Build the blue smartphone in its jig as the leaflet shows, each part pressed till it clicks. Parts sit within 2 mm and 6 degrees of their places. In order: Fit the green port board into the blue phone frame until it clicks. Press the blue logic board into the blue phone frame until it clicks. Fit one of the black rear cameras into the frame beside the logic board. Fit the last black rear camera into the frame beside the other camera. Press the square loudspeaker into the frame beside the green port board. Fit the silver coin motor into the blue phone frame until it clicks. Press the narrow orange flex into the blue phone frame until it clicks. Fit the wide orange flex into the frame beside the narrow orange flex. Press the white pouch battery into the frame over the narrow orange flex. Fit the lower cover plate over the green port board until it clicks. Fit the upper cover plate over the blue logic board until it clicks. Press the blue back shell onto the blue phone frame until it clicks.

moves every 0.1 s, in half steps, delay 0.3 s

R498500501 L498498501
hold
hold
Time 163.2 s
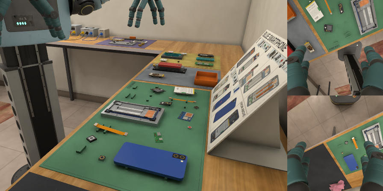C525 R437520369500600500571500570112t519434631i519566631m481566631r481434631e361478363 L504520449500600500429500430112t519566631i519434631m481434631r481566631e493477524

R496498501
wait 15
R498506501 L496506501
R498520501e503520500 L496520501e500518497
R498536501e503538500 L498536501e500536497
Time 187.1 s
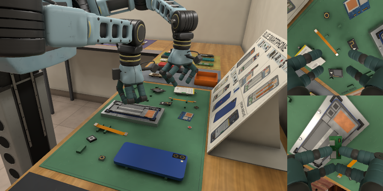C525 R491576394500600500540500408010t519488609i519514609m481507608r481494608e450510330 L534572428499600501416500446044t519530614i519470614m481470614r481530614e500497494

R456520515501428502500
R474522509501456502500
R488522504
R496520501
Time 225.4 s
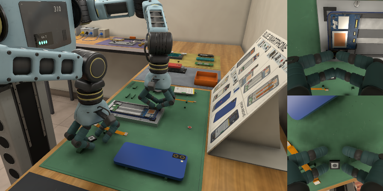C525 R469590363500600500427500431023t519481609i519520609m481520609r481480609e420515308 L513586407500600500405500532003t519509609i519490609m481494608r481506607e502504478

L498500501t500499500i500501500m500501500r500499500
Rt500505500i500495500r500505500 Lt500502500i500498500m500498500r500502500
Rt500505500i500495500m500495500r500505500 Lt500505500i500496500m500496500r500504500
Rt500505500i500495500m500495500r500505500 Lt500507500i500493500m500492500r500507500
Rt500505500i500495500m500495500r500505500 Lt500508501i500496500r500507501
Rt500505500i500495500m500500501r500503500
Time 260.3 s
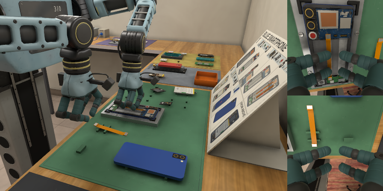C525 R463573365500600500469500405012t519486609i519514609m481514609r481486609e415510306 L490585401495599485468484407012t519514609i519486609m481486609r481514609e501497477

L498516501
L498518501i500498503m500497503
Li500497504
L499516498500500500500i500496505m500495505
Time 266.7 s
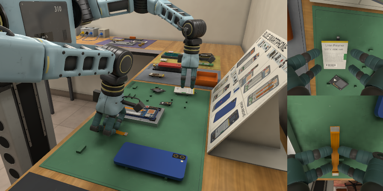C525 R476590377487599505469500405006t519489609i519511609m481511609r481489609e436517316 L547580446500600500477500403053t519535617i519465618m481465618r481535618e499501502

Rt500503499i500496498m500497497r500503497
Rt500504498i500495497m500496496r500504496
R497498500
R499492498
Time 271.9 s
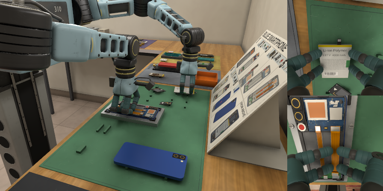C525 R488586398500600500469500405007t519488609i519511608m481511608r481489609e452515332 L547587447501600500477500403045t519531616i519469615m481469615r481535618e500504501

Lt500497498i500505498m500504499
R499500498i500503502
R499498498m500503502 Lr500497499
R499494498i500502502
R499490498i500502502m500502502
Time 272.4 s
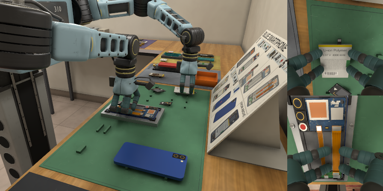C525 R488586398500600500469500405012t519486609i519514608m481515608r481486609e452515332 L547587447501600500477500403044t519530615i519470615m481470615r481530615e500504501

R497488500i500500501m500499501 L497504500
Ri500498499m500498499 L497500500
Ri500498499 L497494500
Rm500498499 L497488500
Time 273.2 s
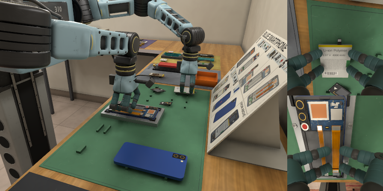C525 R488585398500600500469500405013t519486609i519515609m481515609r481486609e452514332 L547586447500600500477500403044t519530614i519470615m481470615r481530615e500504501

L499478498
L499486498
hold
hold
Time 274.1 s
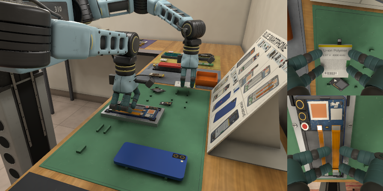C525 R488585398500600500469500405013t519486609i519515609m481514609r481486609e452514332 L547580447500600500477500403044t519530614i519470615m481470615r481530615e499501503

R499504488
R498508494
R498512497497500500500
R499512498
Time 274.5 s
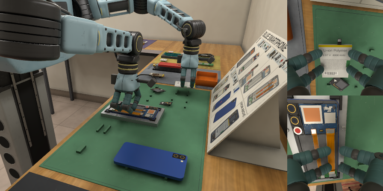C525 R488584395496599487468486406013t519486609i519515609m481514609r481486609e454513336 L547580447500600500477500403044t519530614i519470615m481470615r481530615e499501502

R499514498
R497516500
R499518498r500499502 Li500505498m500504498r500498500
R498518497t500498503
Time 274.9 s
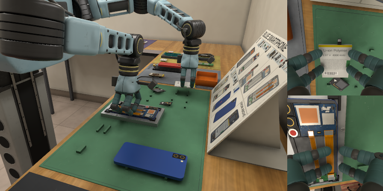C525 R488586394495599485468484407012t519486608i519515609m481514609r481487608e455513337 L547580447500600500477500403044t519530614i519470615m481470615r481530615e499501502

R496516495r500497504
Rt500496505r500496505 L499498498
Rr500495506
Rt500495506
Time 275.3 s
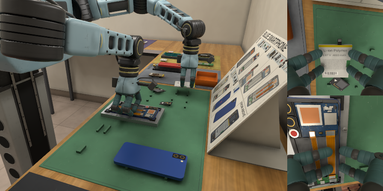C525 R489587395496599485468485406010t519489606i519515609m481514609r481489606e455514338 L547580447500600500477500403044t519530615i519470615m481471615r481531615e499501502

R495506494t500494506r500494507
R495496494t500494507r500493508
R496486495t500494507
R498476497t500494505r500494506
R497470500r500495504
R497466500t500500499r500500499
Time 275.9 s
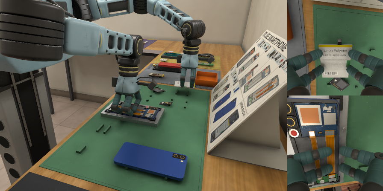C525 R488587395496599485468485406011t519488607i519515609m481514609r481488607e455513337 L547580447500600500477500403044t519530615i519470615m481471615r481531615e499501502

R497476500t500503497r500503496
R497488500t500504496r500504496
Rr500503497
hold
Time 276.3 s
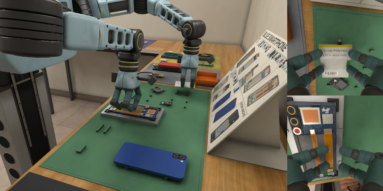C525 R488583394495599485468485407017t519482613i519515609m481514609r481482614e455511337 L547580447500600500477500403044t519530615i519470615m481471615r481531615e499501503

hold
R500490490503500500500t500489500i500511500m500511500r500489500 L490490493
R504480479504500499500t500478510i500523511m500524511r500476511 L478482484500502500500
R512468459506500498500t500472519i500530521m500530521r500470521 L459476468
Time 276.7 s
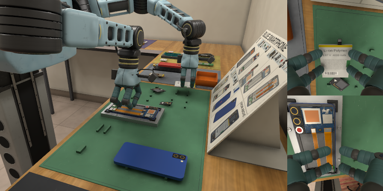C525 R488580394495599485468484407013t519486609i519515609m481514609r481486609e455511337 L547580447500600500477500403044t519530615i519470615m481471615r481531615e499501503

R518466437506500498500t500463519i500539519m500539519r500461519 L442474453500504500500e499476486
R525466414506500498500t500468511i500529512m500529512r500471512 L423474438
R532470393508502497500i500522504m500522504r500478504 L409478426500504503500
R535478384508502497500i500511500r500489500 L400484420500504503500
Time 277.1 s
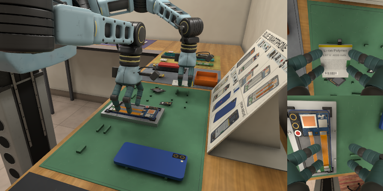C525 R490577391496599487468486406051t519466620i519533620m481533619r481467620e453509334 L544578445500600500476500403044t519530615i519470615m481471615r481531615e499500503

R537486380508500497500m500506500 L399488418500506503500
R539496378506500498500 L398494417
R538504381506500498500i500501500r500499500 L399498418500504500500e503482438
R534512395506500498500 L399502418500504500500
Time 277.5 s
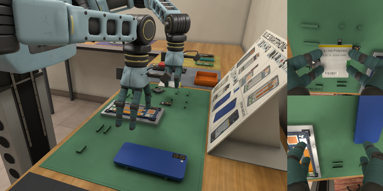C525 R496572371497600493467492406112t519434631i519565631m481565631r481435631e444508324 L527574430500600500473500404044t519530615i519470615m481471615r481531615e499495499

R527516412506500495500 L399506418498504501500
R517520440505500496500 L404512425500504503500
R511518462 L415516434500504503500
R505512484502500499500 L433520448498504501500
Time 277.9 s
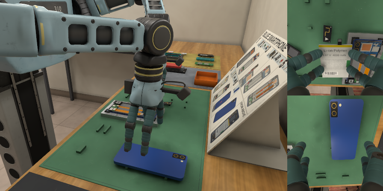C525 R503573351498600498467497405112t519434631i519566631m481566631r481434631e437510317 L510574415501600500471500404044t519530615i519470615m481471615r481531615e499492488

L450524463498504501500
L472524479
L487524492
R500498503499500498500 L497520500
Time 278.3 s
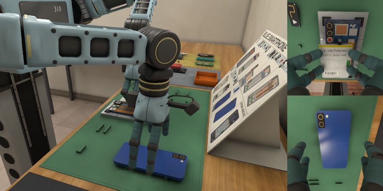C525 R505576344499600500467500405112t519434631i519566631m481566631r481434631e435512316 L496577404500600501469501405044t519530615i519470615m481471615r481531615e499492475

L500514503
hold
hold
hold
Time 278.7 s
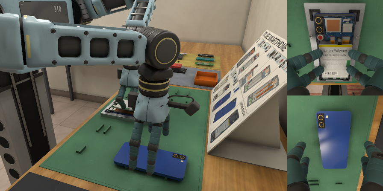C525 R505576344499600500467500405112t519434631i519566631m481566631r481434631e435512316 L493581401499600500468500405044t519530615i519470615m481471615r481531615e499495471

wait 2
R498500504 L500500503
L499500506
R498498504
hold
L498498501
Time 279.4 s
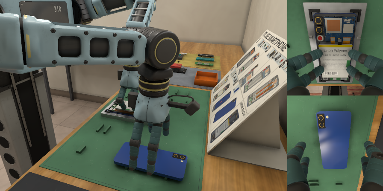C525 R506576344500600500467500405112t519434631i519566631m481566631r481434631e435512316 L493582402499600500468500405044t519530615i519470615m481471615r481531615e499495471

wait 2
L500502500
L500504500
L500506500
L498508501
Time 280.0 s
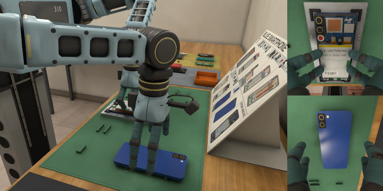C525 R506576344500600500467500405112t519434631i519566631m481566631r481434631e435512316 L493582402499600500468500405044t519530615i519470615m481471615r481531615e499495471

hold
L498504501
hold
hold
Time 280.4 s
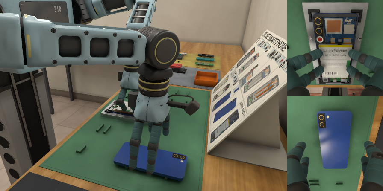C525 R506576344500600500467500405112t519434631i519566631m481566631r481434631e435512316 L493583402499600500468500405044t519530615i519470615m481471615r481531615e500496471

hold
L500504503
L498508504
L498512504
L497516502
L497518502
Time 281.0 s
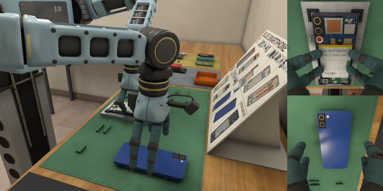C525 R505576344500600500467500405112t519434631i519566631m481566631r481434631e435512316 L493584402499600500468500405044t519530615i519470614m481471615r481531615e500496471

L498520501
Lm500504500r500496500
L500520503
hold
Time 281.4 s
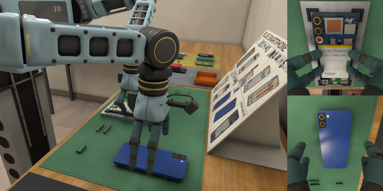C525 R505576345500600500467500405112t519434631i519566631m481566631r481434631e435512316 L493584402499600500468499405044t519530614i519470614m481470614r481530615e500497471

hold
L500514503
L500508503
L498502504
L498498504
hold
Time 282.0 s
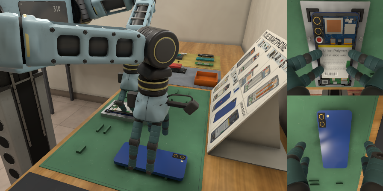C525 R505576345500600500467500405112t519434631i519566631m481566631r481434631e435512316 L493584402500600500468500405044t519530614i519470614m481470614r481530614e500497470

L497498502
hold
L498498501
hold
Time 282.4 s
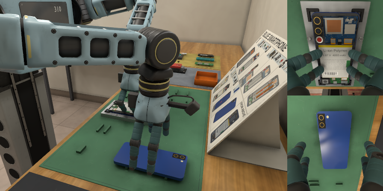C525 R506576344500600500467500405112t519434631i519566631m481566631r481434631e435512316 L493584402499600500468500405044t519530614i519470614m481470615r481530615e500497471

Lt500498499i500504499m500503499r500497499
Lt500499500i500501500m500501500r500499500
Lt500502501i500498501m500498501r500502501
Lt500504503i500496503m500496503r500504503
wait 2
L500498503
L500492503r500502501e498492501
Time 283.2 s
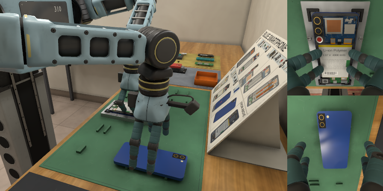C525 R506576344500600500467500405112t519434631i519566631m481566631r481434631e435512316 L493584402499600500468500405047t519532615i519469615m481469616r481531616e500496471

L498484501e497488502
L497478502r500501500e498490504
L497476502t500501500i500499500m500499500e499490508
L500476503e498490504
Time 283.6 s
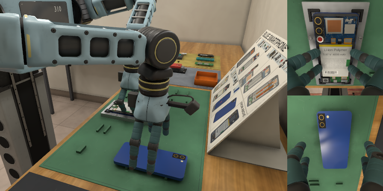C525 R506576344500600500467500405112t519434631i519566631m481566631r481434631e435512316 L493583402499600500468500405052t519534617i519466617m481466618r481534618e500496471

L500480503
hold
hold
hold
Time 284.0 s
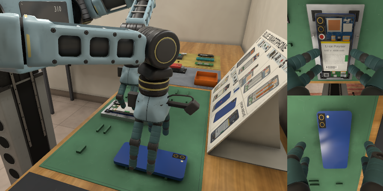C525 R506576344500600500467500405112t519434631i519566631m481566631r481434631e435512316 L493579402499600500468500405053t519535617i519466617m481466618r481535618e499493472

L509492508498502497500t500493494i500507494m500507494r500493494
L522486516497504492500t500489492i500511492m500510491r500489491
L543484530496506488500t500490493i500510493m500510492
L564488545495508486500t500491496i500509495m500508495r500492495
L586500561496508485500t500497499i500506499m500506499r500494499
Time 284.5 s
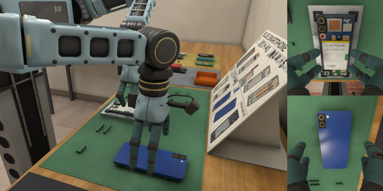C525 R506576344500600500467500405112t519434631i519566631m481566631r481434631e435512316 L493578402499600500468500405053t519534617i519465617m481466618r481535618e499493472

L600512567496508485500t500498499i500503498m500504498r500497498
L595524564497508482500t500496500i500504500m500504500r500495500
L581530552497508482500t500498500i500502499m500502499r500498499
L555530536496506485500t500497499i500505498m500504498r500495498
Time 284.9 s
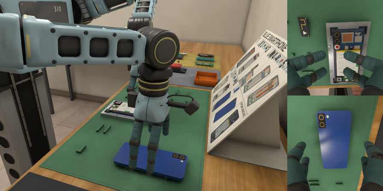C525 R505576344500600500467500405112t519434631i519566631m481566631r481434631e435512316 L504576409507600497463500407027t519521609i519478609m481478609r481522610e499491481

L534526522498504487500t500499500i500501500m500501500r500499500
L516516511t500498499i500503499m500503499r500497499
L506506505499502496500t500499500i500501500m500500501r500499500
Lt500500501i500500501m500500501r500500501
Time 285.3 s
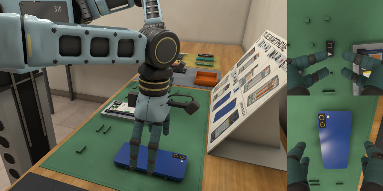C525 R506576345500600500467500405112t519434631i519566631m481566631r481434631e435512316 L520581418516598494459501409021t519519609i519481608m481481608r481519609e500494490

hold
L497500500
L497502500
L500514500e502502486
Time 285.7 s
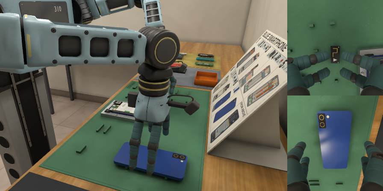C525 R506576344500600500467500405112t519434631i519566631m481566631r481434631e435512316 L522583420520598493458502409018t519518609i519483609m481482609r481517609e500495491

L503526498501498502500
L504530499
L503524498
L503518500
L501514502
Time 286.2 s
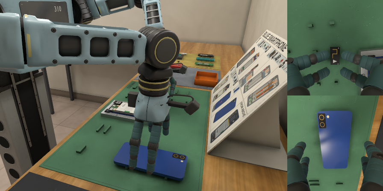C525 R506576345500600500467500405112t519434631i519566631m481566631r481434631e435512316 L522585419519598493458502409019t519518609i519483609m481482609r481518609e500495490

L501512502
L500508500
L498506501
hold
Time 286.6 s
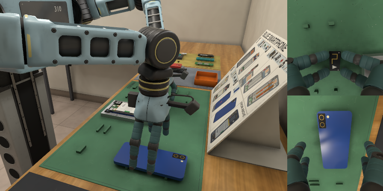C525 R506576344500600500467500405112t519434631i519566631m481566631r481434631e435512316 L523589419519598494458502409019t519518609i519483609m481482609r481518609e501497488

Lr500501501
hold
Lm500500501r500501502
Lt500495500i500505500m500504501r500496502
L498504501r500496501
Lt500495500i500505500m500504501r500496501
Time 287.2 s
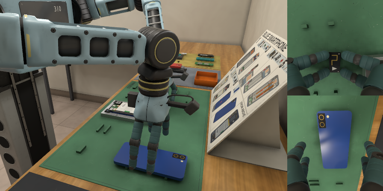C525 R505576344500600500467500405112t519434631i519566631m481566631r481434631e435512316 L524590419519598494458502409019t519518609i519483609m481482608r481517608e501498488

Lt500499499i500501499m500500501r500500501
Lt500498498i500503498m500502499r500499499
Lt500497497i500505496m500504497r500497498
L498504501i500505497
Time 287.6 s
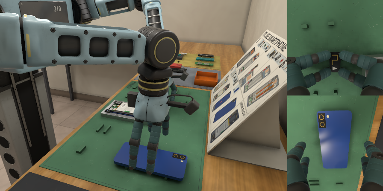C525 R505576344500600500467500405112t519434631i519566631m481566631r481434631e435512316 L523590419519598494458502409013t519514610i519485610m481485609r481514608e501498488

L497496502
L495488504t500497499r500497498
L495480504
L492476503
L494476502
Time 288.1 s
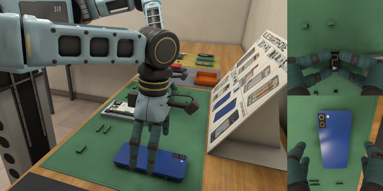C525 R505576344500600500467500405112t519434631i519566631m481566631r481434631e435512316 L523590419519598494458502409010t519513608i519487608m481487608r481513608e501497488

L494478502
L494480502
L495484504
L497488502
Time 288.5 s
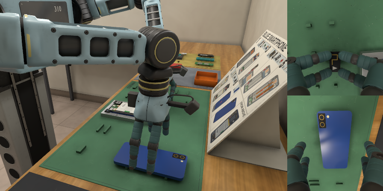C525 R506576345500600500467500405112t519434631i519566631m481566631r481434631e435512316 L523586419519598494458502409010t519513608i519486608m481486608r481513608e500496489

hold
hold
hold
L489490498497480502500
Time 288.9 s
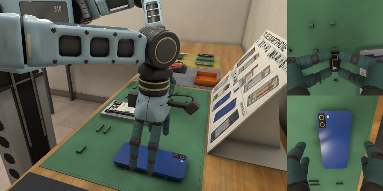C525 R506576344500600500467500405112t519434631i519566631m481566631r481434631e435512316 L522583420519598493458502409010t519513608i519486608m481486608r481513608e500494490

L478480494495456506500
L455472486491430512500
L433470478491412514500e495478476
L408472471489402516500e492474463
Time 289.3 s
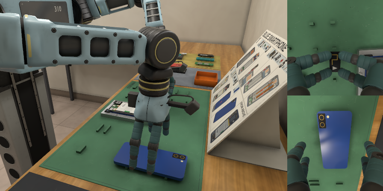C525 R506576344500600500467500405112t519434631i519566631m481566631r481434631e435512316 L522583419519598494461502408010t519513608i519486608m481486608r481513608e500494490

L391476464492398516500
L378484461494398515500
L376494461496398515500
L384506462496396515500
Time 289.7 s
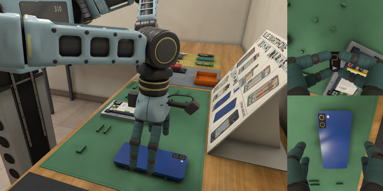C525 R506576345500600500467500405112t519434631i519566631m481566631r481434631e435512316 L509577415513599496518494402010t519513608i519486608m481486608r481513608e499490487

L395514466498398514500
L417522472498410511500e488498441
L438526481500428510500e490500450
L466526491499456506500e495508466
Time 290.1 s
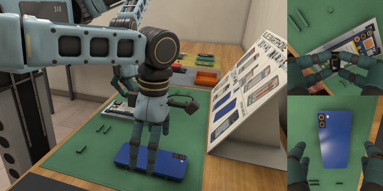C525 R506576344500600500467500405112t519434631i519566631m481566631r481434631e435512316 L488577408506600500573496432010t519513608i519486608m481486608r481513608e497487476

L483524498500480503500
L496520501t500497498i500505497m500502500
L500514503
hold
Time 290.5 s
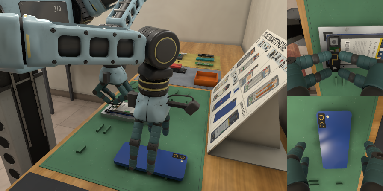C525 R505576344500600500467500405112t519434631i519566631m481566631r481434631e435512316 L478581404501600501594499465010t519513608i519486608m481486608r481513608e495486467

hold
hold
L500502503501500504500
L500506503500500507500
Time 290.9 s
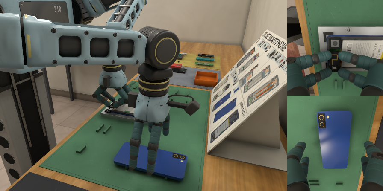C525 R506576344500600500467500405112t519434631i519566631m481566631r481434631e435512316 L477584404501600501595500467010t519513608i519486609m481486609r481513608e496488466

L500510503
L500510503
L498508501
hold
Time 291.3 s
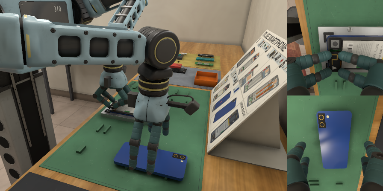C525 R506576344500600500467500405112t519434631i519566631m481566631r481434631e435512316 L477584404498600501594502467010t519513608i519486609m481486609r481513608e496489466

hold
hold
hold
Lt500499499i500503498m500501499r500499499
Lt500501500i500501500m500501500r500501500
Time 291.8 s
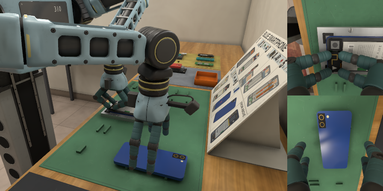C525 R505576344500600500467500405112t519434631i519566631m481566631r481434631e435512316 L477586404497600501594503467010t519513608i519486609m481486609r481513608e497490466

L500496503t500502500i500498500m500498500r500502500
L500494503t500503500i500496500m500497500r500503500
L498490501t500503500
L498490501i500498500m500498500r500502500
L497492502t500502501r500502501
Lt500501501
L500498503
